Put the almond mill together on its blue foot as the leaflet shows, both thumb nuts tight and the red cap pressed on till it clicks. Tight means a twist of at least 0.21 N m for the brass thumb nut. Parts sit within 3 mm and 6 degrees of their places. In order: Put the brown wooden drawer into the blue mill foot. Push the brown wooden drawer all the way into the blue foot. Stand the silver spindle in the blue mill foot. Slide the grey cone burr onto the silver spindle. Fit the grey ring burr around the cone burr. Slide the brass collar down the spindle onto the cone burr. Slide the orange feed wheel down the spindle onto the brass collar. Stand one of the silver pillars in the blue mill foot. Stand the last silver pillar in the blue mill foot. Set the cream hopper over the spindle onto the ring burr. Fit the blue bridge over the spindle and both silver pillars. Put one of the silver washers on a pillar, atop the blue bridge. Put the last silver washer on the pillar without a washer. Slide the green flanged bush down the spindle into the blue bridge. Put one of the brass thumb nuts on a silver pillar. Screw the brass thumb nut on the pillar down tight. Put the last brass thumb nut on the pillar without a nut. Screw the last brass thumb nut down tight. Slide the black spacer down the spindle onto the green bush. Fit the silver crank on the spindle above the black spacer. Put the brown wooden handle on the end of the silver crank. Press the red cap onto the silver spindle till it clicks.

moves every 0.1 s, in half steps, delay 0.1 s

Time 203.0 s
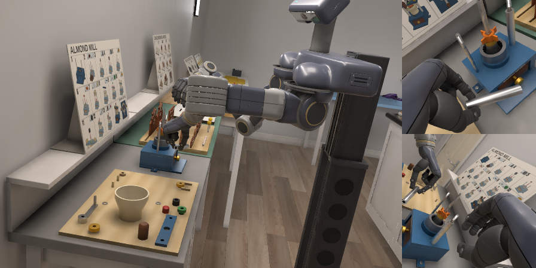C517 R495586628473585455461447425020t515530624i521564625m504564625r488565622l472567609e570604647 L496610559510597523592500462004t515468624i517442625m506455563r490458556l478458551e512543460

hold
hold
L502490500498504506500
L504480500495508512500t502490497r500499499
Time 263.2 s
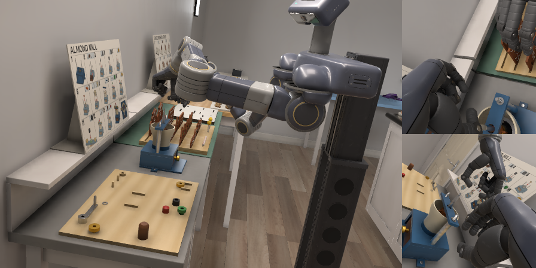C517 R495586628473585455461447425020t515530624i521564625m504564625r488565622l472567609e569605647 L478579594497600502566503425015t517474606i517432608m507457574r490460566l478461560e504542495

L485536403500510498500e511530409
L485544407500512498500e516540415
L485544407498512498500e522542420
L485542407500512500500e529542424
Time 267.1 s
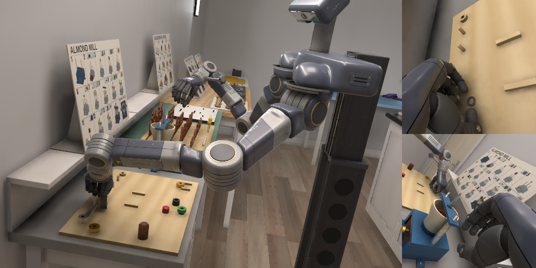C517 R495586627473585455461447425020t515530624i521564625m504564625r488565622l472567609e570604647 L449639494500600500523500403015t517474606i517432607m507457574r490460566l478461560e526581450

hold
Lt500496500i500504501
Lt501495500
Li501504500
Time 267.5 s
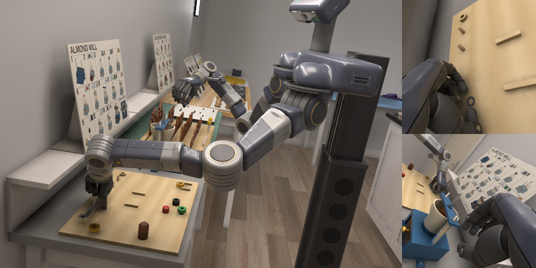C517 R495586627473585455461447425020t515530624i521564625m504564625r488565622l472567609e570604647 L449639494500600500523500403010t517471606i517435607m507457574r490460566l478461560e526581450

Li500505500
Lt500499500
Lt500499500i501504501
Lt500498500i501504501
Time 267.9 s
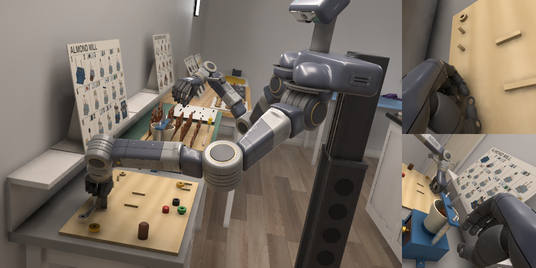C517 R495586627473585455461447425020t515530624i521564625m504564625r488565622l472567609e570604647 L449639494500600500523500403006t518469606i518439607m507457574r490460566l478461560e526581450

Lt500497500i501504500
Lt500496500i500505500
Lt500501500i500501500
Lt500498498i500503498m500500499r500499499l501499499
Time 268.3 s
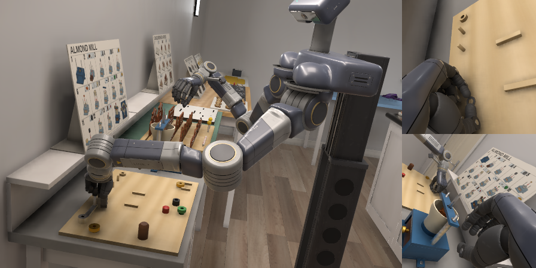C517 R495586627473585455461447425020t515530624i521564625m504564625r488565622l472567609e570604647 L449638494500600500523500403003t518467607i518442608m507457574r490460566l478461560e526581450

Lt500497498m500500497r500500497l501499497
Lt500496498i500504499
Lm500500497r500500497l501500497
Lm500500497r500500497
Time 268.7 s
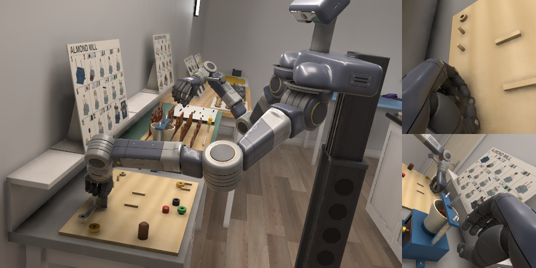C517 R495586627473585455461447425020t515530624i521564625m504564625r488565622l472567609e570604647 L449639494500600500523500403003t518467607i518442608m507457571r490460563l479460557e526581450

Lm500500497l500500498
Li501504498m500500497r500500497l500500498
L502500498
L502494498m500500497r500499498l500499498e496492498
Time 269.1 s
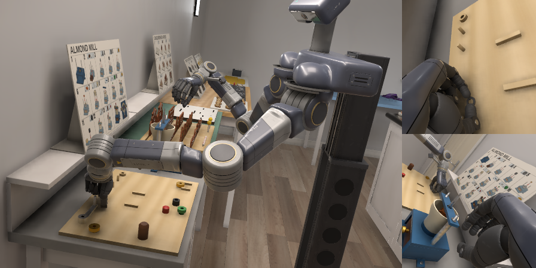C517 R495586627473585455461447425020t515530624i521564625m504564625r488565622l472567609e570604647 L449639494500600500523500403003t518467607i519442608m507457567r490460559l479460554e526581450

L504484500e498488494
L509466509500498502500e503488488
L518452521500494500500i500503498m500499499r500499499e509488483
L531442540500486500500t500498499i500502499m500499500r500499500e516486475
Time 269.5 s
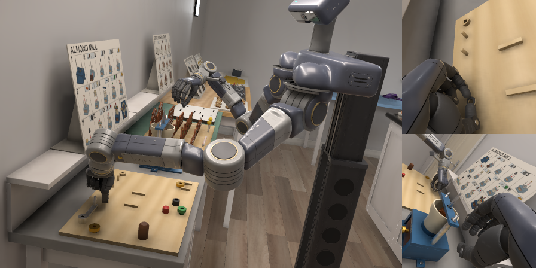C517 R495586627473585455461447425020t515530624i521564625m504564625r488565622l472567609e570604647 L451632496500600500525500403003t518467607i518442608m507456565r490459558l479459553e527578447

L540434557500480500500m500500502r500499501l500500501e520486472
L543432569502478500500l500500502e512480477
L542436575502478500500m500500502r500500502e501474486
L536440580500478500500t500497499i501504499e488470499
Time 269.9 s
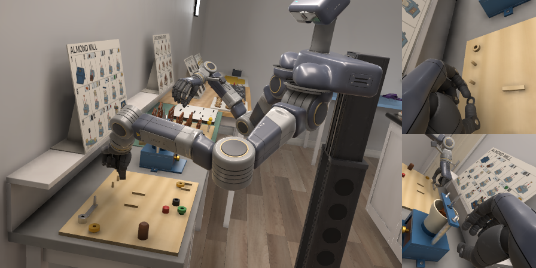C517 R495586627473585455461447425020t515530624i521564625m504564625r488565622l472567609e570604647 L460618511500600500540500408003t517467607i518442608m507456567r490458559l478459554e530573441

L532444584500478500500t500497498e477468510
L528448588502480500500t500496498i501505498m500500499r500500499l501500499e467464518
L525450590502480500500t500495498r500500498
L523450591502478500500t500496498m500500498
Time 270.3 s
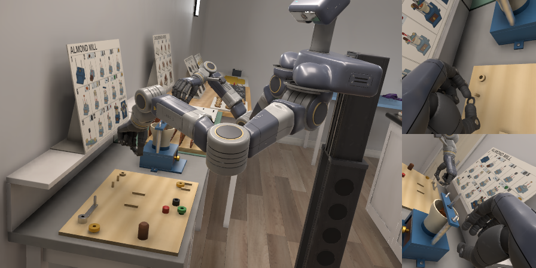C517 R495586627473585455461447425020t515530624i521564625m504564625r488565622l472567609e570604647 L466607530500600500554500416003t517467607i519442609m507456566r490458559l479460554e524565445

L523450593502478500500m500500499
L523452591500478500500t500497498i500504498m500500501r499500500e450450556
L523452591500480500500r499500501l500500501
L523454593500482500500
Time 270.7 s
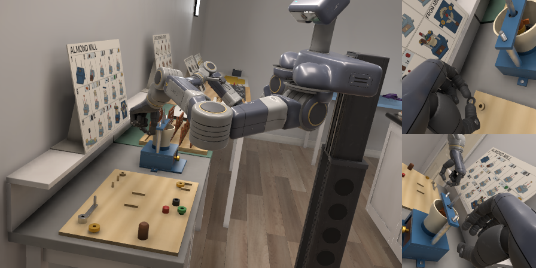C517 R495586627473585455461447425020t515530624i521564625m504564625r488565622l472567609e570604647 L471596550500600500567500426003t517467607i518442609m507456567r490459559l479460554e514556457

L523458593502482500500m500500501r500500501
L524472588502478500500e466464583
L524488580500476500500
L520508555500484500500
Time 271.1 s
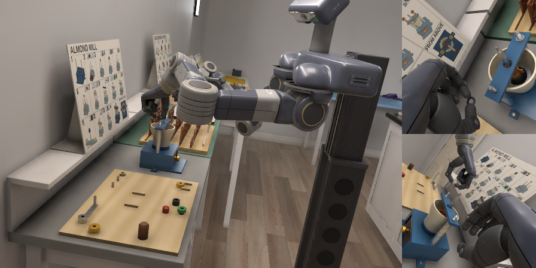C517 R495586628473585455461447425020t515530624i521564625m504564625r488565622l472567609e570604647 L476590570500600500578500437003t517467607i518442609m507456567r490459560l478460554e506548475

L512522529500492500500
L507518510
hold
hold
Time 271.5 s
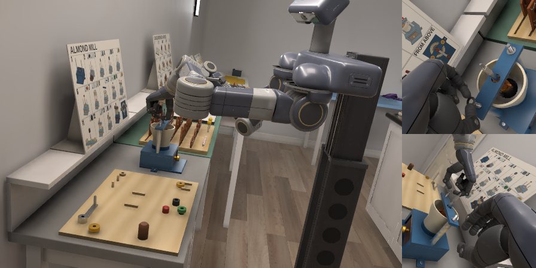C517 R495586628473585455461447425020t515530624i521564625m504564625r488565622l472567609e569604647 L477593574500600500580500440003t517467607i518442609m507456567r490459560l478460554e505549479

hold
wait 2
L502500496
L502500494
hold
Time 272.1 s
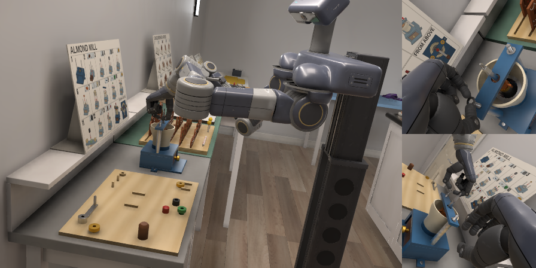C517 R495586628473585455461447425020t515530624i521564625m504564625r488565622l472567609e570604647 L477593574500600500580500440003t517467607i518442609m507456567r490459560l478460554e505549479

hold
hold
L502500498498498506500
L502502500497498512500
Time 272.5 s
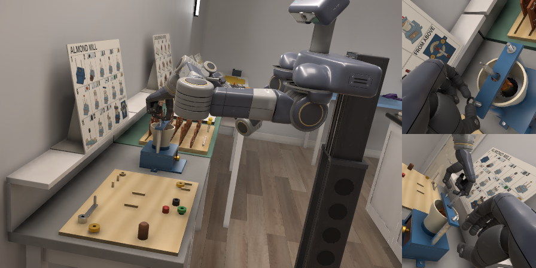C517 R495586628473585455461447425020t515530624i521564625m504564625r488565622l472567609e570604647 L477594574499600500580501440003t517467607i518442609m507456567r490459560l478460554e505549479

L504504500497500510500
L504506498
L502506498
L502506498
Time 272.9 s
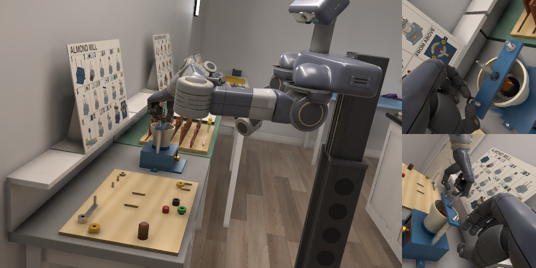C517 R495586628473585455461447425020t515530624i521564625m504564625r488565622l472567609e570604647 L477595574494600498580504440003t517467607i518442609m507456567r490459560l478460554e505549480

L502504498
L502504498
hold
hold
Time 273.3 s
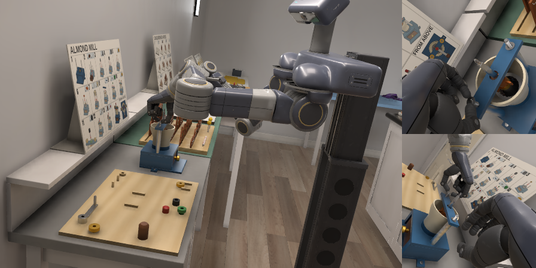C517 R495586628473585455461447425020t515530624i521564625m504564625r488565622l472567609e570604647 L477596574494600498580504440003t517467607i518442609m507456567r490459560l478460554e505550480

hold
L502506496
L502514498e498502500
L502516498
L502512498
